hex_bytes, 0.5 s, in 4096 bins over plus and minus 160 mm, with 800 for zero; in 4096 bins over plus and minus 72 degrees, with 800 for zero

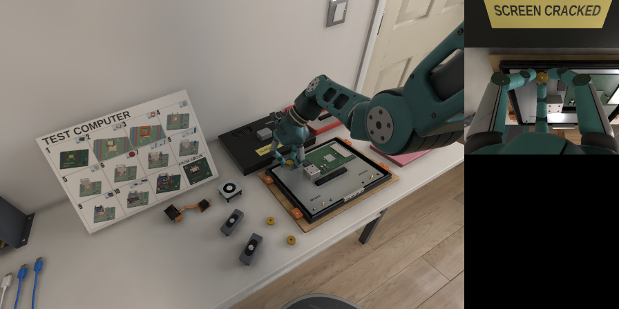R 118 515 515, 0 100 0, 100 0 -7, 25, tips 0 -20 152, 19 11 152, -19 11 153. Base. Camera 559, -9 67 74, 99 13 0

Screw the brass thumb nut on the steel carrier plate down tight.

8027FC80B800800800D9280081E7FD7E07F37FF8127EE802800800800
